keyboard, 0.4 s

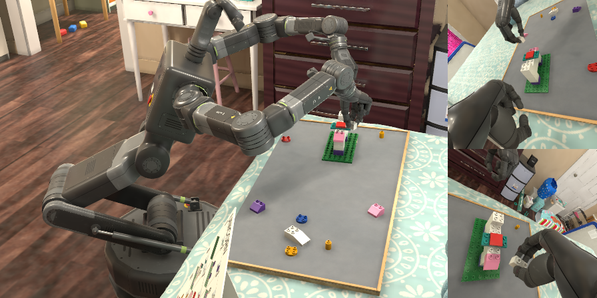R 348 850 1640, 1 100 -1, 71 0 70, 9, tips 15 34 124, 24 59 125, 5 58 125, -10 43 56, -22 42 51. L 354 865 1924, -8 100 -2, -29 0 96, 3, tips 18 -34 106, 18 -61 108, 7 -43 74, -10 -40 66, -22 -39 60. Base. Camera 1000, -3 49 87, 100 5 0

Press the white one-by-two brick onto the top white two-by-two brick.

R> d4 r9 w90 q21 x9 L> x1
